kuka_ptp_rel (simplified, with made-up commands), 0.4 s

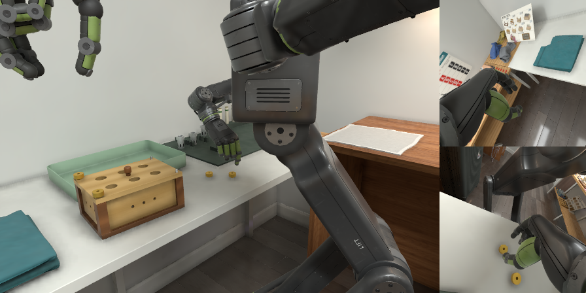R joints 29 61 -62 130 89 -84 -75, 167 -200 823, -10 -12 -99, -74 67 -1, 23, tips 15 20 124, 15 73 125, 7 43 74, -10 40 66, -21 39 60. L joints 73 138 -45 128 110 -72 19, 207 481 1176, 1 0 -100, -94 -33 -1, 34, tips 15 -22 124, 23 -71 125, 7 -71 125, -10 -41 66, -21 -39 60. Torso joints 436. Base. Camera -26 768 1192, 22 -92 -31, -97 -22 -3

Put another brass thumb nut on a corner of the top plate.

R: PTP_REL {A1 -3.68, A2 6.04, A3 1.93, A4 3.21, A5 -0.32, A6 8.45, A7 -7.57}
R: GRIP(22.3)
